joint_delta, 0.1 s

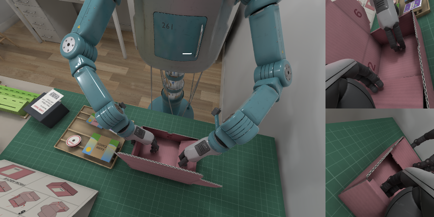R joints 60 25 -73 72 80 -53 -53, 518 -75 21, 15 -7 -99, 5 100 -6, 59, tips 15 10 124, 21 84 126, 4 84 125. L joints 52 25 -49 80 59 -68 -22, 543 122 75, -1 9 -100, -54 84 8, 60, tips 15 -9 124, 21 -84 125, 4 -85 126. Torso joints 378. Base. Camera 688 27 630, -51 -7 -86, -16 99 1

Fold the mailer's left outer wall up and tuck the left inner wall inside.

R498488487481482501505504t500500500i501507500m500500500 L494501499491508513470498t500497500i500502500m500501500 B500500500
